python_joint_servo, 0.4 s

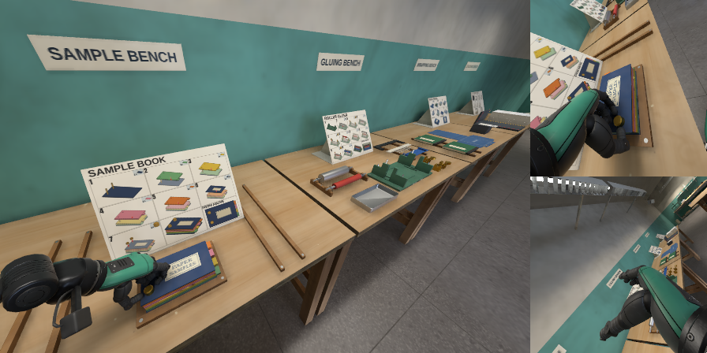R joints 45 78 66 144 81 -104 123, 202 -319 1459, 90 44 8, 41 -89 20, 96, tips 15 -12 123, 21 106 124, 4 106 125, -13 107 122, -28 104 102. L joints 78 90 -96 129 73 -34 2, 389 246 865, 1 -1 -100, -76 65 -1, 16, tips 17 -25 106, 17 -69 108, 6 -44 74, -10 -40 66, -21 -39 59. Torso joints 262. Base. Camera 139 -9 1337, 85 -9 -53, -10 -100 1
right.servo_j([0.790, 1.357, 1.145, 2.509, 1.418, -1.815, 2.144])
right.gripper.move(0.096)
right.move_thumb(0.015, -0.012, 0.123)
right.move_index(0.021, 0.106, 0.124)
right.move_middle(0.004, 0.106, 0.125)
right.move_ring(-0.013, 0.107, 0.122)
right.move_little(-0.028, 0.104, 0.102)
left.servo_j([1.367, 1.562, -1.674, 2.254, 1.275, -0.601, 0.036])
left.gripper.move(0.016)
left.move_thumb(0.017, -0.025, 0.106)
left.move_index(0.017, -0.069, 0.108)
left.move_middle(0.006, -0.044, 0.074)
left.move_ring(-0.010, -0.040, 0.066)
left.move_little(-0.021, -0.039, 0.059)
torso.move(0.262)
base.move(0.000, 0.000, 0.000)

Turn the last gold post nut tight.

left.servo_j([1.364, 1.564, -1.673, 2.257, 1.254, -0.604, 0.060])
left.gripper.move(0.013)
left.move_thumb(0.017, -0.028, 0.106)
left.move_index(0.017, -0.066, 0.108)
left.move_ring(-0.010, -0.040, 0.065)
